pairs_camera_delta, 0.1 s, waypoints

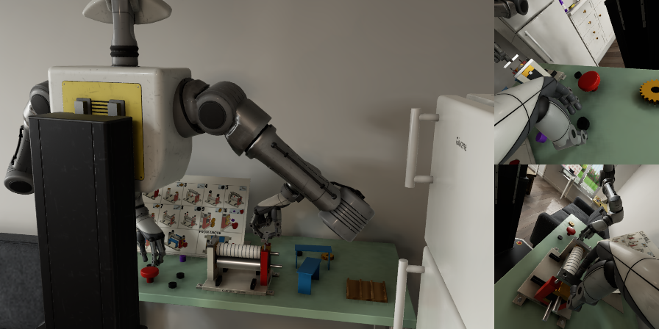R 59 227 1546, -4 97 24, -98 -9 19, 6, tips 17 35 122, 19 66 123, 7 48 68, -11 46 60. L -327 323 1666, 1 98 20, -76 -12 63, 39, tips 14 -23 134, 25 -79 135, 7 -79 135, -11 -44 72. Base. Camera 707, 1 -98 -21

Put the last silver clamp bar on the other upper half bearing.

R: position x=+1 y=+4 z=-1 rotation rx=-0.4 ry=-0.6 rz=-0.3 grip=-6 thumb thumb_x=+1 thumb_y=+10 thumb_z=-4 index index_x=+1 index_y=-10 index_z=-4 middle middle_x=+0 middle_y=+0 middle_z=+0 ring ring_x=+0 ring_y=-1 ring_z=+0 | L: position x=+0 y=-1 z=+0 grip=-1 thumb thumb_x=+0 thumb_y=+1 thumb_z=+0 index index_x=+0 index_y=+0 index_z=+0 middle middle_x=+0 middle_y=+0 middle_z=+0 ring ring_x=+0 ring_y=+0 ring_z=+1 | base forward=+0 left=+0 turn_left=+0.0
